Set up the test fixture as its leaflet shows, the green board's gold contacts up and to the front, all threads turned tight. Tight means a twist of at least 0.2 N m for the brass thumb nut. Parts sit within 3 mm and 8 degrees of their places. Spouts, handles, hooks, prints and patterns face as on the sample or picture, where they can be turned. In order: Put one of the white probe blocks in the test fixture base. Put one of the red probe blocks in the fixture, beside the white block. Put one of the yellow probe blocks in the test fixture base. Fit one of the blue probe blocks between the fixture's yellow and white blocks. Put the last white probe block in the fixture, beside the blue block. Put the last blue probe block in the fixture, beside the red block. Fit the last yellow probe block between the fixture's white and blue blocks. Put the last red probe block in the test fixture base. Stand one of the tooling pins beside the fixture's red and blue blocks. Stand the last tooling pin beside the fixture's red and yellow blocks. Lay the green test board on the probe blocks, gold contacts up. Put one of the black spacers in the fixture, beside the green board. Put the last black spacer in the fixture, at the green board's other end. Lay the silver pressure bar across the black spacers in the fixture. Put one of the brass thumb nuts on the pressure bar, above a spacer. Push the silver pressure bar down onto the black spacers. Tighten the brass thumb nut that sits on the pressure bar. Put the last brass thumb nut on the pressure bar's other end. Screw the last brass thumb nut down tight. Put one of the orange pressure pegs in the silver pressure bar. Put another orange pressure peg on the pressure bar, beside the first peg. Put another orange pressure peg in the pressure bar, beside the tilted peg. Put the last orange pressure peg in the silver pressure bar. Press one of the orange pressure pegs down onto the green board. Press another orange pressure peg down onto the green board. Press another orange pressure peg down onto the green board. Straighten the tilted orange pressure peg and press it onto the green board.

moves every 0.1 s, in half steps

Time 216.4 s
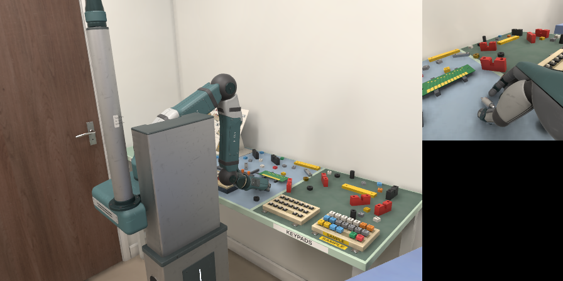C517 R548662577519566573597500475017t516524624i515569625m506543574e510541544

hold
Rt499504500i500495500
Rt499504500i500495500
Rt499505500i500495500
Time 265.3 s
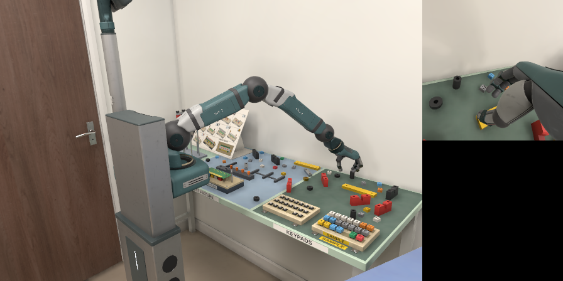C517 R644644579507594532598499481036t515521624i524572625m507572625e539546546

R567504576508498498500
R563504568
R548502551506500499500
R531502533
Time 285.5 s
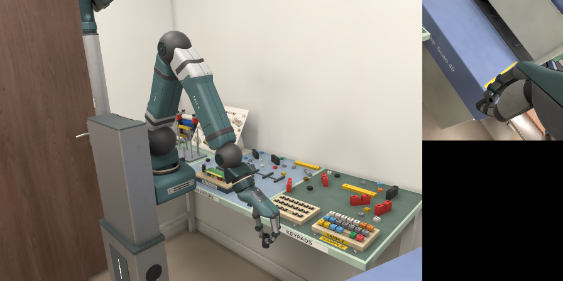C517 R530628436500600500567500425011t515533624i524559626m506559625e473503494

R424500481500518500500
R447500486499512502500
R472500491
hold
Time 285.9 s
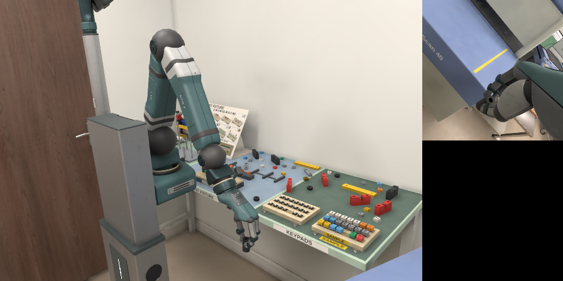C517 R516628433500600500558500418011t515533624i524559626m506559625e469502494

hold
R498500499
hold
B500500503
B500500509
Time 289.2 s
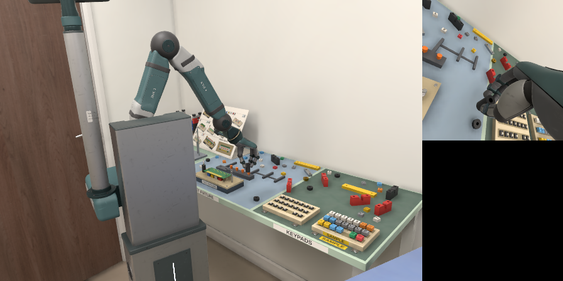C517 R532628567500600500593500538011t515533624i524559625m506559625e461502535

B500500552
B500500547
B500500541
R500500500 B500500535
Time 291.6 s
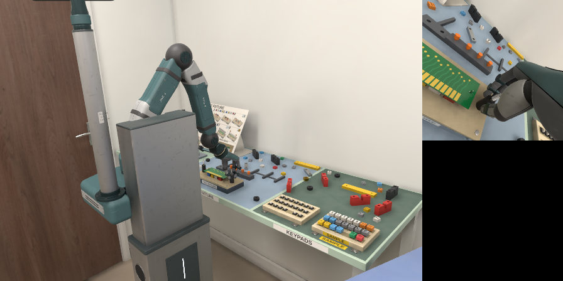C517 R515649586502600501581498558011t514533625i524559625m507560625e471513550

hold
R500500500
Rt501507498i499496498m500496498
Rt500502499i500499499m500499499
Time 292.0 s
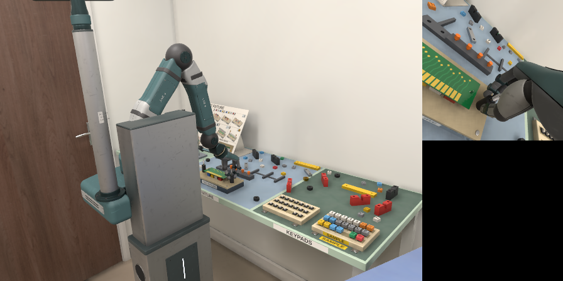C517 R515649586502600501581498558011t515533625i524559625m506559626e471513550

Rt500499500i500501500m500501500
Rt500497500i500503500m500503500
R500500500t500495500i500505500m500505500
Rt500491500i500510500m500511500
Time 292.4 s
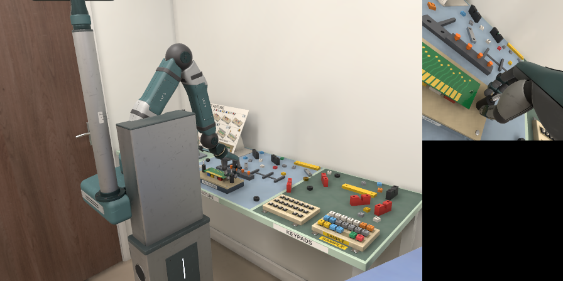C517 R515649586502600501581498558020t515529624i524563625m506564625e471513550

Rt500494500i500508500m500508500
Ri500504500m500504500
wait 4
R500498500
R500486500
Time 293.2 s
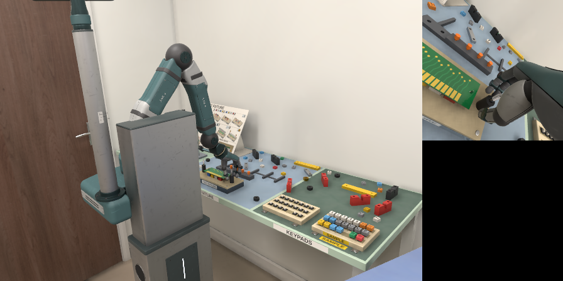C517 R515649586502600501581498558030t515524624i524569625m506570625e471513550

R500470500
R500450500
R500438500
R498444499
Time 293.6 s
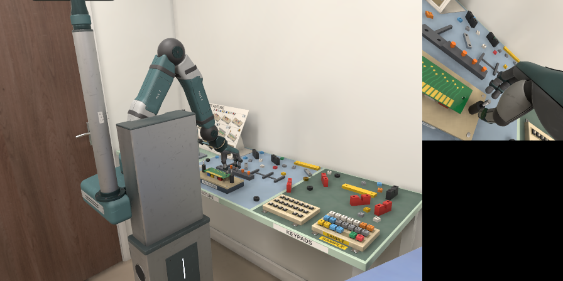C517 R515641586502600501581498558030t515524624i524569625m506570625e463507544

R498460499
R500480500
R502494501
hold
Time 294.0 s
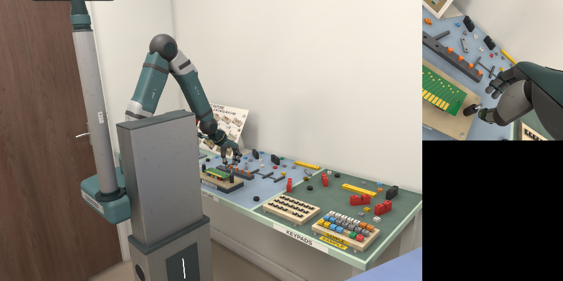C517 R515634586502600501581498558030t515524624i524569625m506570625e459504541

hold
hold
Rt500497501i499505502m500496498
Rt500486502i497517503m499483486
Rt500473500i496528500m499477469
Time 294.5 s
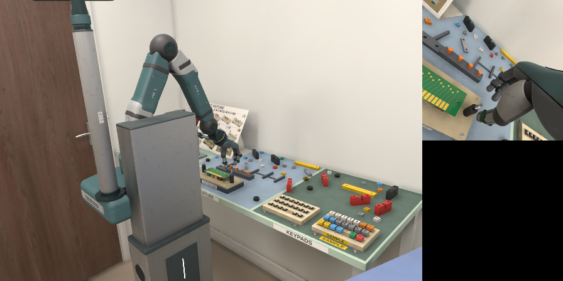C517 R515634586502600501581498558039t515515626i522581628m505557616e459504541

Rt501470498i495529497m500481459
Rt501477497i494519496m501492469
Rm501499483
Rm501499492
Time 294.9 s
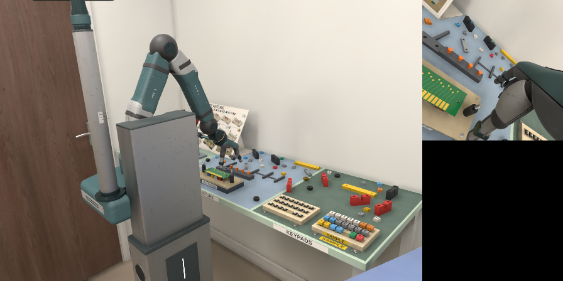C517 R515634586502600501581498558070t515489623i516605624m506544579e459504541

Rm500499495
Rt500510501i500495501
Rt500516501i500489502m500500499
Rt499515498i499487501
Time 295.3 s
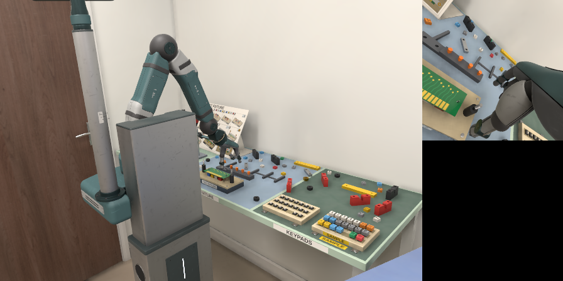C517 R515634586502600501581498558055t516500624i516597625m506544574e459504541

Rt499511492i499487494
Rt501512485i500489490
Rt501510485i501488483
Rt501508490i501489487
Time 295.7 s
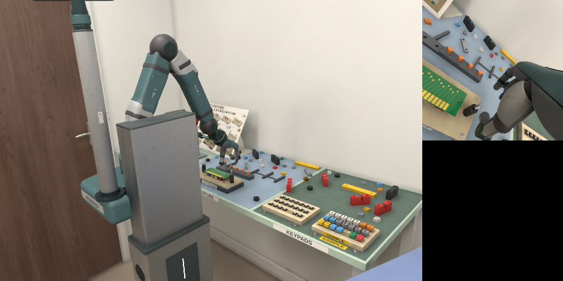C517 R515634586502600501581498558031t516515609i516579611m506544574e459504541

Rt500505496i500497493
Ri500497498
Rt500504499i500500499
Rt500506499i500496499m500500498
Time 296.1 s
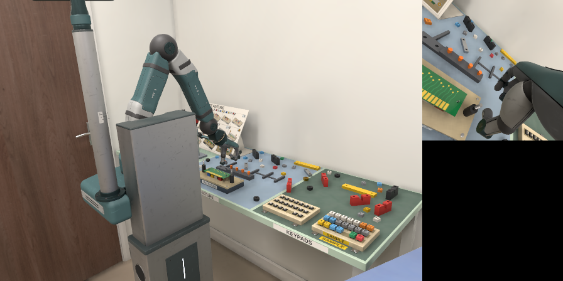C517 R515634586502600501581498558025t516519607i516576607m506544574e459504541

Rt500501499i500498500m500500499
Rt500503499i500495499m500500498
Rt500497500i500501501m500500501
hold
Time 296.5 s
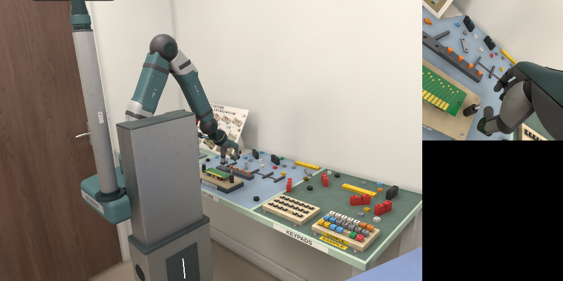C517 R515634586502600501581498558022t516521606i517573607m506544573e459504541

hold
B502500501
B507500500
B514500500
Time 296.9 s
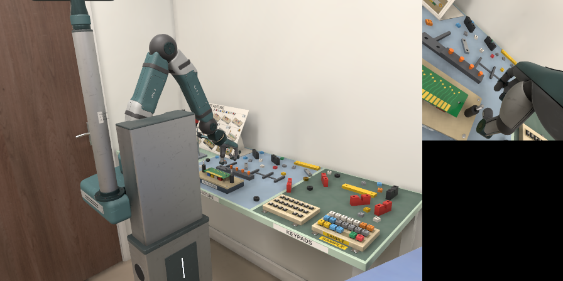C517 R514634587502600501581498558025t516519606i516575608m506544574e458504542

B523500500
B531500500
B538500500
B544500499
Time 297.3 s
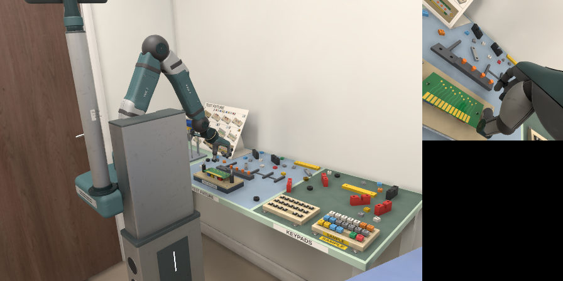C517 R506634596502600501581498558025t516519606i516575608m506544574e450504551

B550500499
B555500499
B561500500
B565500500
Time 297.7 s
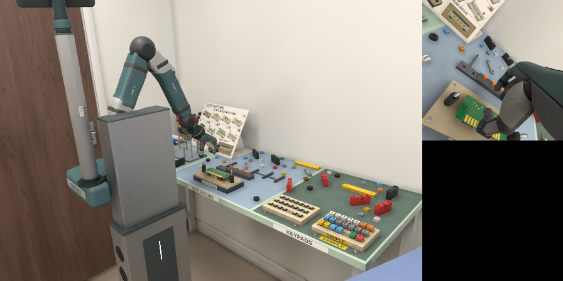C517 R491634613502600501581498558025t516519606i516575608m506544574e434504569

B568500499
B570500499
B572500499
B573500500
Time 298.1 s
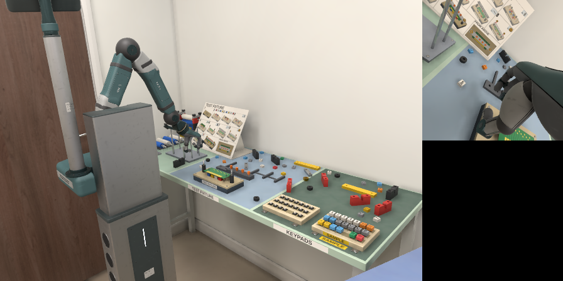C517 R471634635502600501581498558025t516519606i516575608m506544574e415504591

B573500499
B572500499
B570500499
B568500500
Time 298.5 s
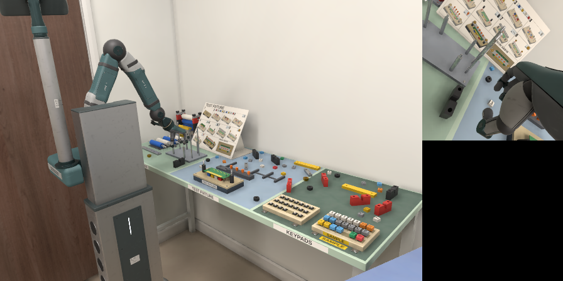C517 R449634661502600501582498558025t516519606i516575608m506544574e394504614

B564500500
B560500500
B555500499
B549500499
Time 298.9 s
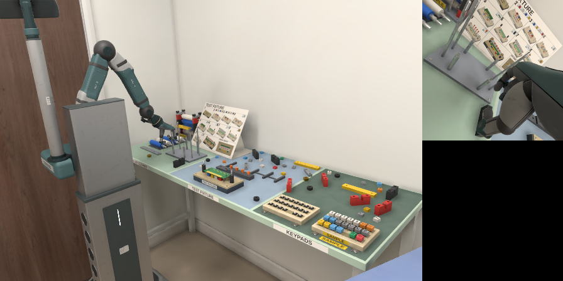C517 R432634679502600501582498558025t516519606i516575608m506544574e377504633

B543500499
B536500500
B529500500
B522500500
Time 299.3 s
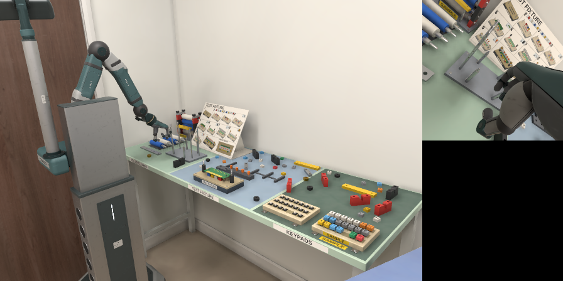C517 R422634690502600501582498558025t516519606i516575608m506544574e366504645

B514500500
hold
hold
hold
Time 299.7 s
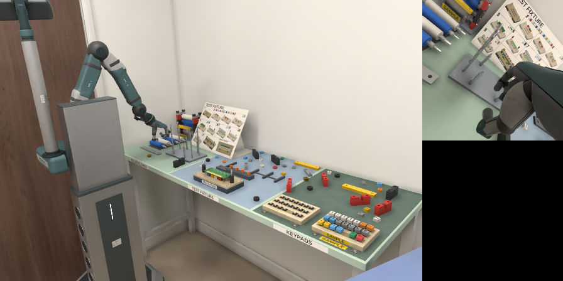C517 R421634692502600501582498558025t516519606i516575608m506544574e364504648

hold
hold
R494506513502500501500
R488512528503498502500
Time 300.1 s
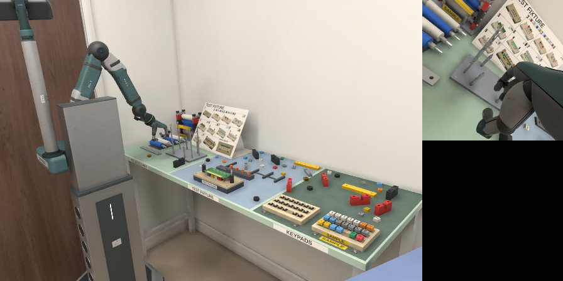C517 R420634694501600502582498558025t516519606i516575608m506544574e364504648

R478520551507496504500
R470528571508496506500
R464534584512494508500
R457536589512494508500
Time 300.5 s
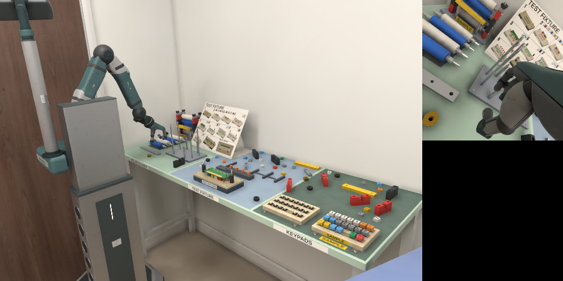C517 R414641709497600508580498561025t516519606i516575608m506544574e367508657

R452534590512494508500
R447536587512496511500
R442536584512496511500
R439534582511494509500
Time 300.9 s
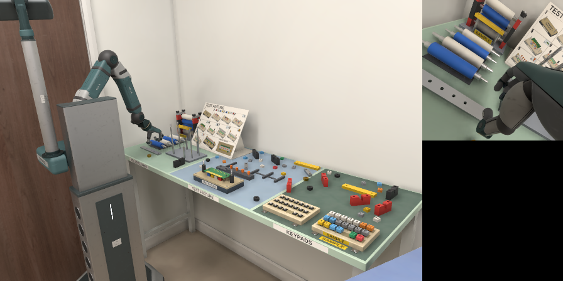C517 R402648727489598516578498563025t516519606i517575608m506544574e368515670

R439530577508494510500
R442528569508496510500
R456522552507498507500
R470516535504498505500
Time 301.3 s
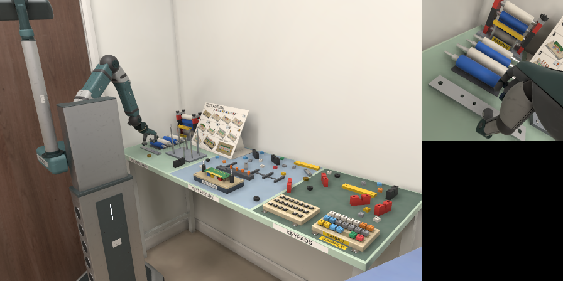C517 R392654740483597520576500565025t516519606i517575608m506544574e366521679

R483508518
R493500507502500501500
hold
hold
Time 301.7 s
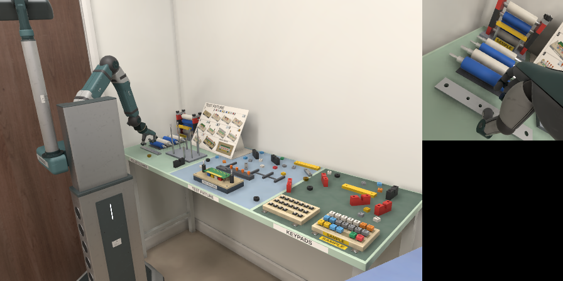C517 R391654741482596520576500565025t516519606i517575608m506544574e365522681

R498512499
R498526496
R498538496502502501500
R498544496
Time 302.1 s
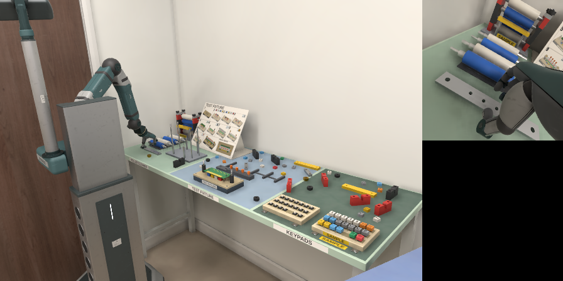C517 R390660741482596521576500565025t516519606i517575608m506544574e366526684

R498536499
R500526500
R500520500
R500518500
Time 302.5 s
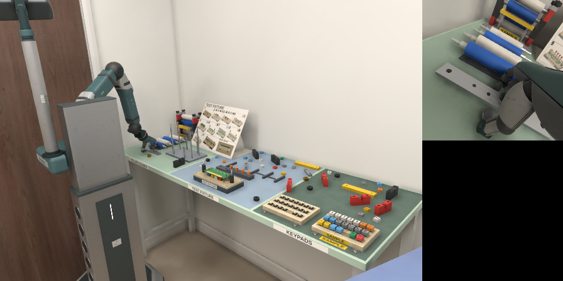C517 R390665740482596521576500565025t516519606i517575608m506544574e368531687

R500510500
Rt501500500
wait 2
Rt500504500i500495500
hold
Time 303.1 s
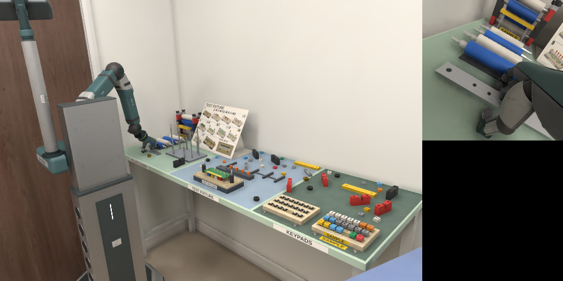C517 R390666741482596521576500565024t516520606i517574607m506544574e369532688

hold
R499504497i500501500
hold
Rt500499500i500499500
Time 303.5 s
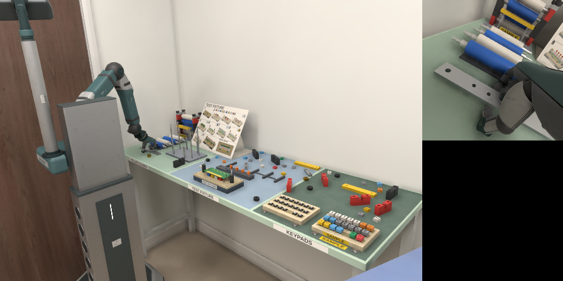C517 R390666740482596521576500565021t517521606i517571607m506544574e369532688

R500504500t500503500i501494499m500500499
Rt500508498i502489496m500500497
Rt500513497i502487495
Rm500500497
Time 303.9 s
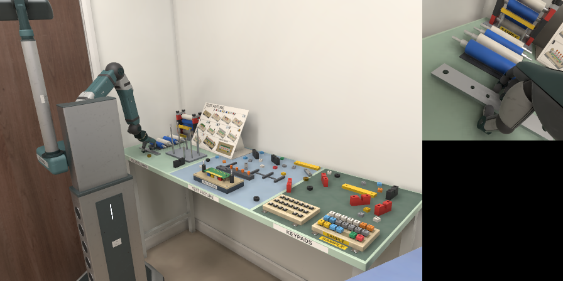C517 R390666740482596521576500565015t517524605i518566606m506544571e369532688

Rt501513497i502489496m500500497
Ri502488496m500500497
R500500500t501513496i502487495m500500497
R500496500m500500497
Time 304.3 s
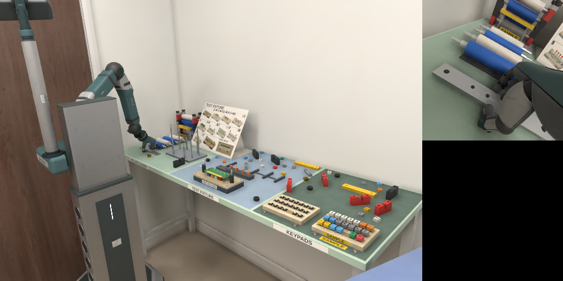C517 R390666740482596521576500565014t517526606i518566607m506544568e368531688

R500490500m500500497
R500484500t500509496i502490496m500500497
R500486500t500504498i501494498m500500497
Rm500501498
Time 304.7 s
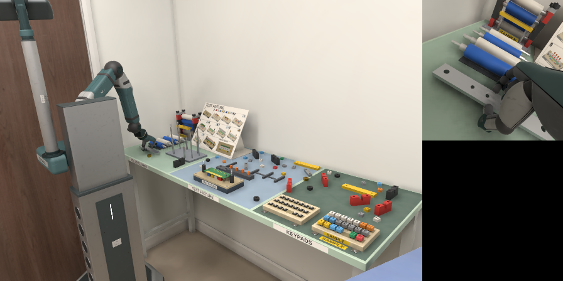C517 R390664740482596521576500565014t517526607i517566608m506544564e368530686

Rt500505498i501493497
Rt500506497i502491496m500501499
R501496498t500509496i502489495
R501486498t500510495i502488494
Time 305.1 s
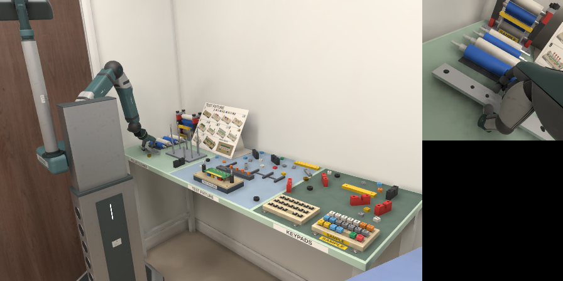C517 R390663740482596521576500565015t518526607i518566608m506545563e368529686

R498472499t500512495i502487494
R497452498i502486493
R492434494500498500500
R483420489501496498500
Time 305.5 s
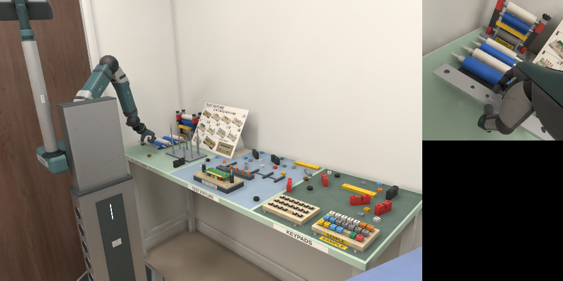C517 R389652740482596521576500565015t517526607i517566608m506545562e364522681

R477414485
R477420485500496500500
R478430486497496501500
R483448489
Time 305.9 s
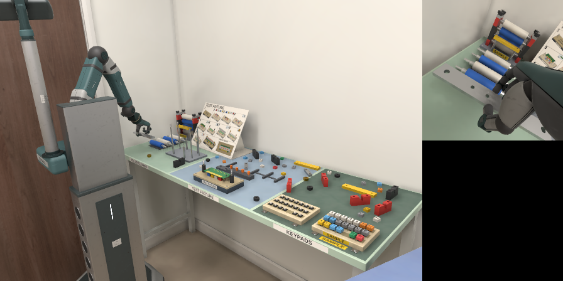C517 R384636736482596520574500567015t517526607i517566608m506545562e356510668

R488464492500498500500
R494482498
R497494501
hold
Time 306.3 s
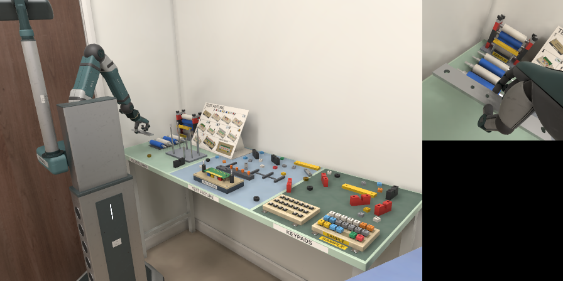C517 R383633736482596520573499568015t517526607i517566608m506545562e354507664

hold
hold
B497500500
B491500500
B483500500
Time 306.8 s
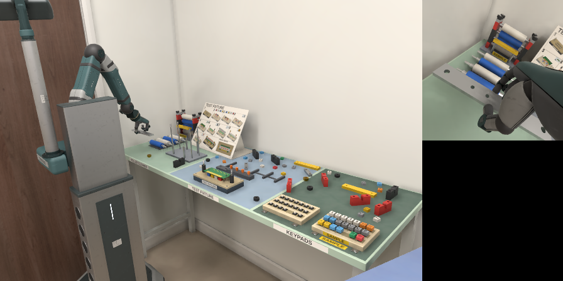C517 R384633735482596520573499568015t517526607i517566608m506545562e355507663

B477500500
B471500499
B464500499
B458500499
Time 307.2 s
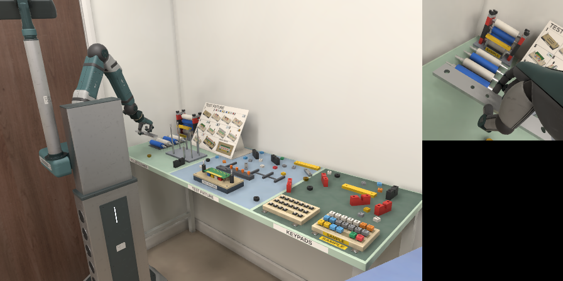C517 R392633726482596520574499568015t517526607i517566608m506545562e363507654

B453500500
B448500500
B443500499
B439500499
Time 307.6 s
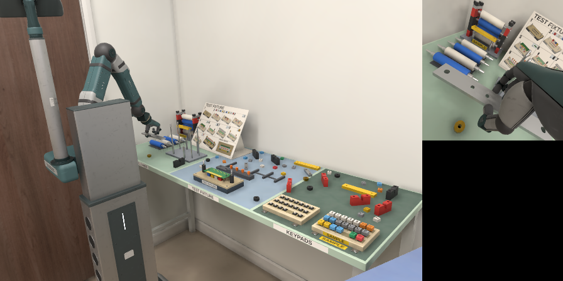C517 R407633709482596520574499568015t517526607i517566608m506545562e377507637

B435500499
B432500499
B430500499
B428500499
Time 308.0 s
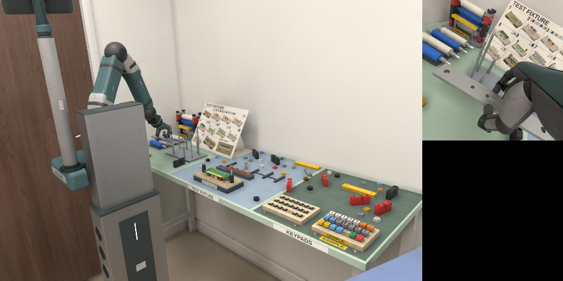C517 R426633687482596521574499567015t517526607i517566608m506545562e396507616

B426500499
B426500499
B426500499
B426500499
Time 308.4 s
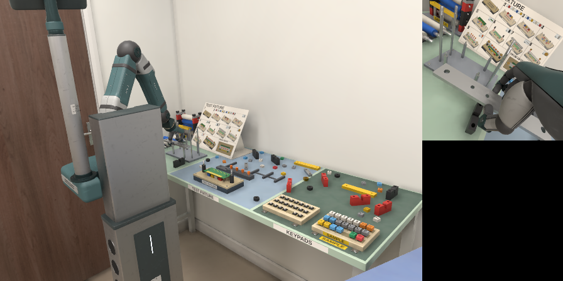C517 R447633663482596521574499567015t517526607i517566608m506545562e417507592

B427500499
B430500499
B432500499
B435500499
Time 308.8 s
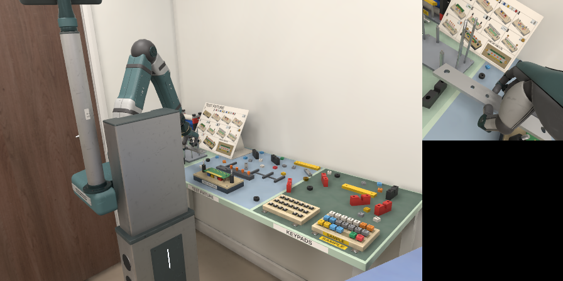C517 R467633640482596521574499567015t517526607i517566608m506545562e437507569

B438500499
B443500500
B448500500
B453500500
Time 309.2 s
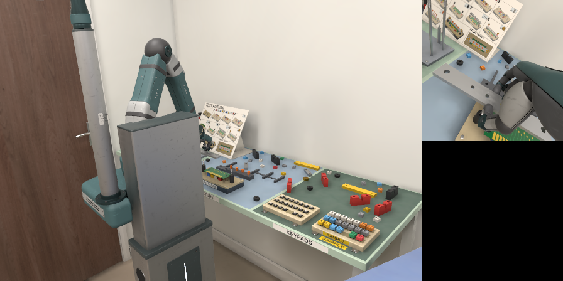C517 R484633621482596521574499567015t517526607i517566608m506545562e453507550

B458500499
B463500499
Rt499512494 B469500499
B476500500
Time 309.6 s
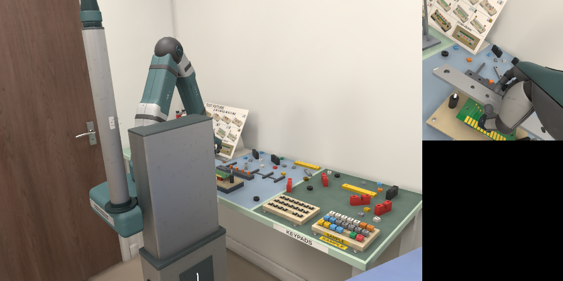C517 R495633609482596521574499567015t517526607i517566608m506545562e464507538

B483500500
B490500500
hold
hold
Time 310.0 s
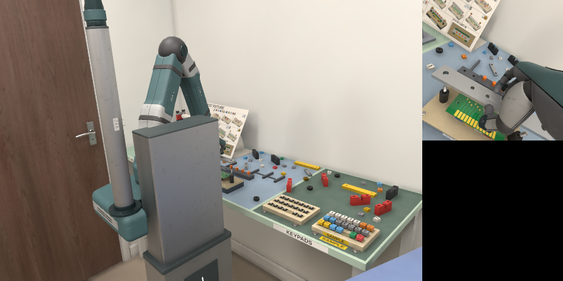C517 R498633605482596521574499567015t516526607i517566608m506545562e467507534

R499502502
R502510501499502502500
R502520501498504503500
R501532503
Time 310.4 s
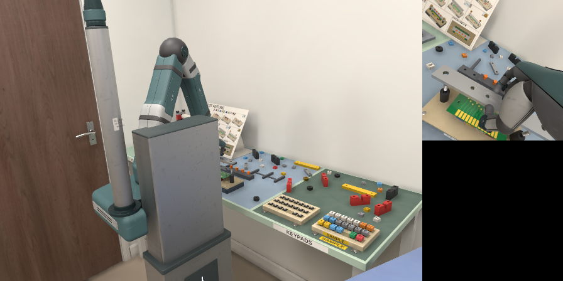C517 R498634605481596520575501566015t516526607i517566608m506545562e468508536

R501536503
R500528500
R501520498
R500516500
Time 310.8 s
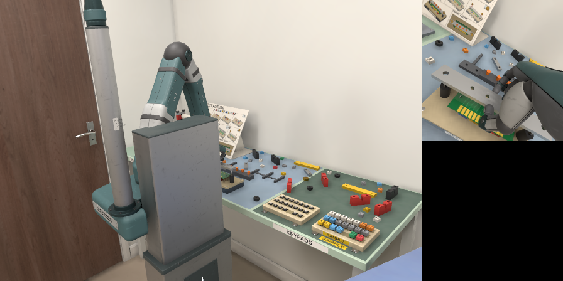C517 R498641606481596520575501566015t516526607i517566608m506545562e471512541

R500514500
R499512502500500500500
R499506502
hold
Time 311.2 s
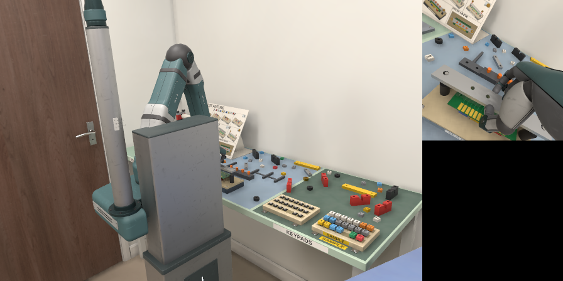C517 R498644606481596520575501566015t516526607i517566608m506545562e472513542

hold
R500508500
R500518500
R500524500
